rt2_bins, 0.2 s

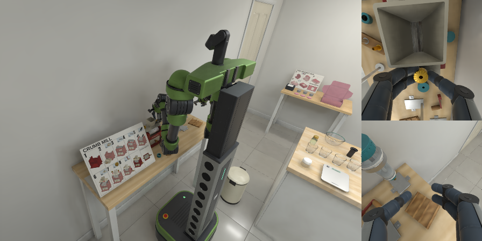R 372 -469 197, 49 -41 -77, -64 -77 -1, 36, tips 0 -27 145, 12 26 146, -12 26 146. L 456 -4 170, 1 0 -100, 99 -16 0, 13, tips 0 17 144, 12 -14 146, -12 -14 146. Base. Camera -425 885 981, 50 -68 -53, -76 -64 11

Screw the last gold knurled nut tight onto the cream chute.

0 128 128 128 128 128 128 183 128 128 128 128 128 128 128 128 128 128 128 128 128 128 128 225 128 135 130 128 122 129 128 122 129 128 128 128
